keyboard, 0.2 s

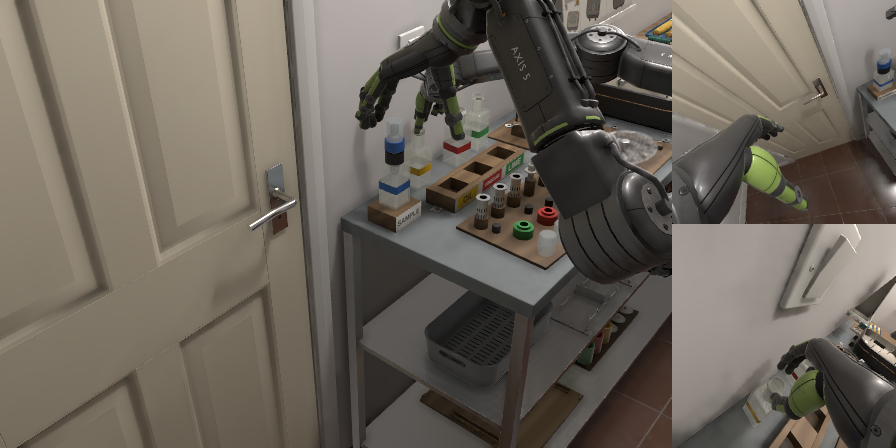R 160 669 1444, -20 96 20, 24 -15 96, 37, tips 15 22 124, 24 73 126, 6 74 125, -10 40 65, -21 39 59. L 87 389 837, 0 100 0, 86 0 -52, 96, tips 15 12 123, 21 -106 124, 4 -106 125, -13 -107 122, -28 -104 102. Base. Camera 831, -2 54 84, 100 4 0

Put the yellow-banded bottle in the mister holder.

R> f18 x1 index 0 0 -1 middle 1 -1 0
